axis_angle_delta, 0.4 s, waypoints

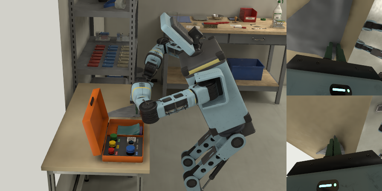R 441 -147 32, 34 35 -87, -93 -1 -36, 2. L 435 30 15, 3 -13 -99, -100 -1 -3, 13. Base. Camera 379 2057 1052, 1 -91 -41, -100 -3 3

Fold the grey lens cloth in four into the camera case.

right position: 0.0 0.0 0.0; gripper: 0.2
left position: -0.5 0.0 -0.1; gripper: 0.2
base: 0.0 0.0 0.0
